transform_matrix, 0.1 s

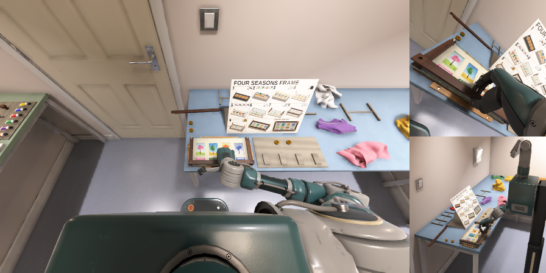R 327 -82 839, 1 -3 -100, 100 2 1, 15, tips 14 28 125, 24 58 125, 6 58 126, -10 43 56, -22 42 51. Base. Head 0 62. Camera 116 -3 1495, 47 0 -88, 0 -100 0
matrix: -0.017 1.000 0.014 0.327 0.999 0.018 -0.033 -0.082 -0.033 0.013 -0.999 0.839; gripper: 0.015; thumb: 0.014 0.028 0.125; index: 0.024 0.058 0.125; middle: 0.006 0.058 0.126; ring: -0.010 0.043 0.056; little: -0.022 0.042 0.051
base: 0.000 0.000 0.000
head: 0.001 1.081

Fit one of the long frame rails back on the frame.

matrix: -0.015 1.000 0.013 0.327 0.999 0.015 -0.037 -0.082 -0.037 0.013 -0.999 0.836; gripper: 0.000; thumb: 0.016 0.046 0.120; index: 0.023 0.052 0.123; middle: 0.006 0.049 0.122; ring: -0.011 0.043 0.056
